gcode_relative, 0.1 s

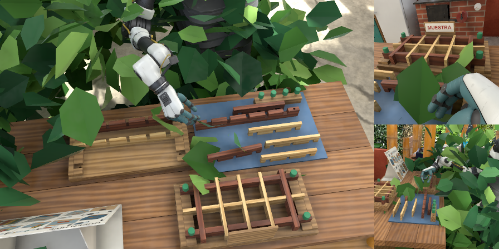R 545 -281 118, 15 66 -73, 98 -21 1, 22, tips 15 28 124, 23 65 126, 7 65 126, -10 40 66, -22 39 60. Base. Camera 1240 -499 1172, -53 14 -84, 31 95 -4

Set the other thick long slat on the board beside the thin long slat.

G91 G1 X1.7 Y22.6 Z-0.1 A1.5 B-0.2 C0.3 S21.7
